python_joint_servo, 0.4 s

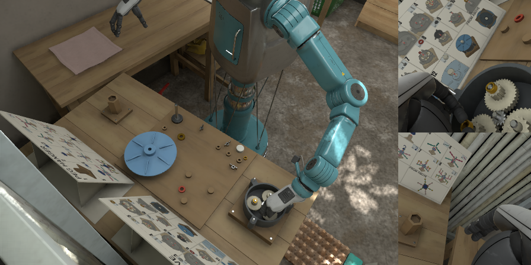R joints 123 44 -110 124 68 -72 84, 476 -158 311, 0 0 -100, 100 0 0, 96, tips 15 -12 123, 21 106 124, 4 106 125. L joints -27 56 36 79 86 -48 -40, 342 649 79, 7 5 -100, -100 1 -7, 3, tips 18 -34 106, 18 -58 108, 7 -45 63. Torso joints 333. Camera 709 821 973, -28 -51 -81, -88 48 1
right.servo_j([2.151, 0.771, -1.922, 2.161, 1.191, -1.260, 1.472])
right.gripper.move(0.096)
right.move_thumb(0.015, -0.012, 0.123)
right.move_index(0.021, 0.106, 0.124)
right.move_middle(0.004, 0.106, 0.125)
left.servo_j([-0.463, 0.984, 0.630, 1.380, 1.498, -0.834, -0.706])
left.gripper.move(0.003)
left.move_thumb(0.018, -0.034, 0.106)
left.move_index(0.018, -0.058, 0.108)
left.move_middle(0.007, -0.045, 0.063)
torso.move(0.333)

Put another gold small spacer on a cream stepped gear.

left.servo_j([-0.444, 0.977, 0.606, 1.361, 1.500, -0.824, -0.724])
left.gripper.move(0.000)
left.move_thumb(0.018, -0.037, 0.105)
left.move_index(0.019, -0.054, 0.106)
